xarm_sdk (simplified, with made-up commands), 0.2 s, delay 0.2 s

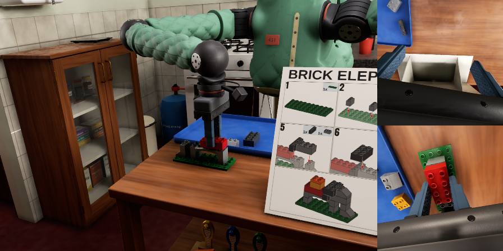R 816 91 68, 0 0 -100, 99 13 0, 30. L 581 468 319, 0 0 -100, 0 100 0, 110. Camera 1480 537 400, -74 -58 -34, -60 80 -7
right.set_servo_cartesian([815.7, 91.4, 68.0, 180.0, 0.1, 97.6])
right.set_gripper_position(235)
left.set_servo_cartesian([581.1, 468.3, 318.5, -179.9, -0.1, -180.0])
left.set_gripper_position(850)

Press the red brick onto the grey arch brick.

right.set_servo_cartesian([814.7, 91.4, 57.3, 179.9, 0.1, 97.6])
right.set_gripper_position(150)
left.set_servo_cartesian([580.3, 467.9, 319.1, -179.9, -0.2, -180.0])
